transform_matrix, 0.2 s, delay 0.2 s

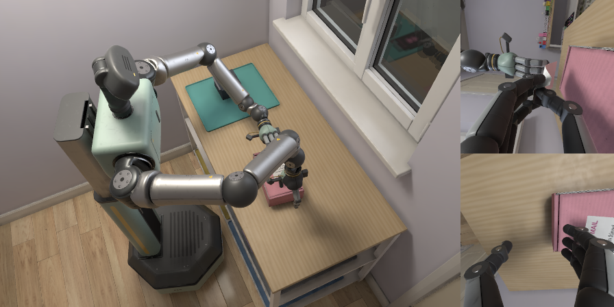R 600 -161 909, 2 -8 -100, -16 98 -8, 85, tips 0 -52 145, 23 50 147, 0 50 146, -23 50 147. L 569 15 920, 16 -99 1, 0 -1 -100, 0, tips 0 6 144, 23 4 143, 0 -7 148, -23 4 143. Base. Camera 397 -811 2202, -1 56 -83, 99 -9 -7
right matrix: -0.987 -0.163 0.018 0.600 -0.164 0.983 -0.082 -0.161 -0.004 -0.084 -0.996 0.909; gripper: 0.085; thumb: 0.000 -0.052 0.145; index: 0.023 0.050 0.147; middle: 0.000 0.050 0.146; ring: -0.023 0.050 0.147
left matrix: -0.987 0.000 0.162 0.569 -0.162 -0.009 -0.987 0.015 0.001 -1.000 0.009 0.920; gripper: 0.000; thumb: 0.000 0.006 0.144; index: 0.023 0.004 0.143; middle: 0.000 -0.007 0.148; ring: -0.023 0.004 0.143
base: 0.000 0.000 0.000

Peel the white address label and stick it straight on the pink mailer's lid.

right matrix: -0.987 -0.162 0.018 0.599 -0.163 0.983 -0.083 -0.157 -0.004 -0.085 -0.996 0.905; thumb: 0.000 -0.053 0.145; index: 0.023 0.051 0.147
left matrix: -0.988 -0.009 0.157 0.571 -0.157 0.070 -0.985 0.009 -0.002 -0.998 -0.070 0.914; thumb: 0.000 -0.002 0.140; middle: 0.000 0.009 0.140; ring: -0.023 0.003 0.143
